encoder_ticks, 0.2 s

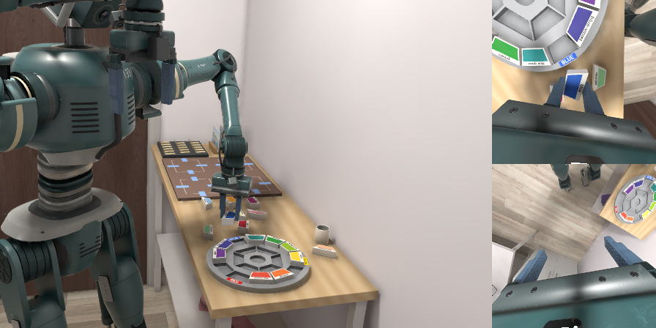R joints 137 33 -97 106 -47 98 -107, 336 -105 504, 0 0 -100, 0 100 0, 110. L joints 38 98 -87 132 -121 51 -24, 207 387 79, 0 -1 -100, -93 -36 0, 33. Torso joints 488. Base. Camera 940 -722 683, -50 81 -32, 83 55 7
3609,2428,939,3254,1512,3158,829,110,2484,3166,1060,3550,666,2628,1780,33,488,0,0,2048

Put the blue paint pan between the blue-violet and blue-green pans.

3609,2429,939,3254,1512,3158,829,110,2486,3112,1105,3533,686,2681,1560,28,488,0,0,2048
